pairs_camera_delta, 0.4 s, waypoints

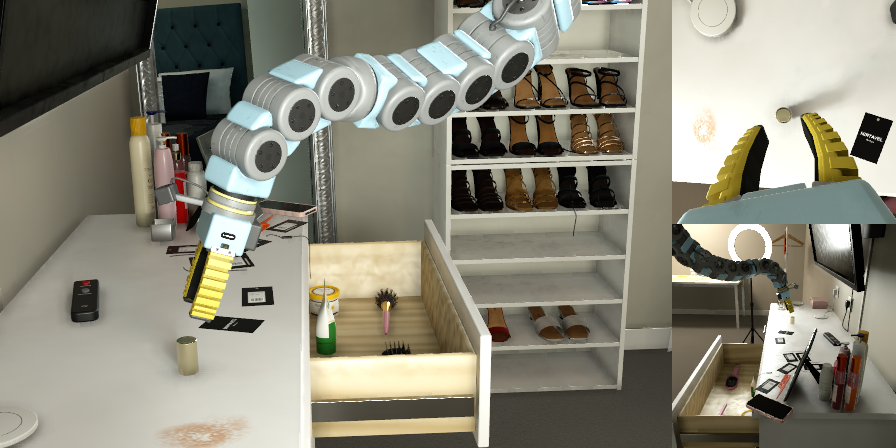R -183 109 1189, -32 93 16, -28 -25 92, 46. Base. Camera 708, -2 -96 -27

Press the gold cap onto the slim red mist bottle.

position x=-4 y=+10 z=+1 rotation rx=-0.1 ry=+0.0 rz=+0.0 grip=-1 | base forward=+0 left=+0 turn_left=+0.0
